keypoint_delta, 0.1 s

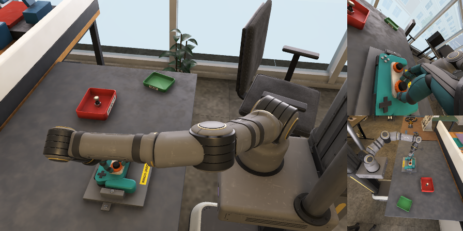R -157 620 433, 0 100 1, 77 -1 64, 25, tips 8 22 104, 22 58 105, 5 60 105. Base. Camera 1560, 1 70 72, 100 -1 0

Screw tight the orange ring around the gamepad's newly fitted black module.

R500500500512499509489499489t509514497i498491498m500493498 B500500500
